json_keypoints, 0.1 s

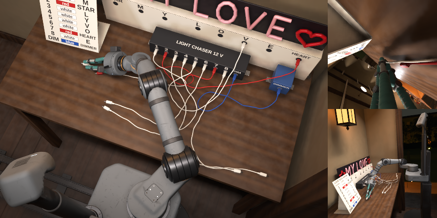R 547 488 34, -4 87 -50, 3 -50 -87, 16. Base. Camera -75 -123 1522, 34 14 -93, 35 -94 -1
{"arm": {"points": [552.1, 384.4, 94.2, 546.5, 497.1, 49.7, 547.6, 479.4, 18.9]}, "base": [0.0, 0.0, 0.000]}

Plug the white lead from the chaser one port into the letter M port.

{"arm": {"points": [546.8, 378.3, 117.8, 554.3, 489.2, 70.3, 553.6, 475.0, 45.5]}, "base": [0.1, 0.0, 0.000]}
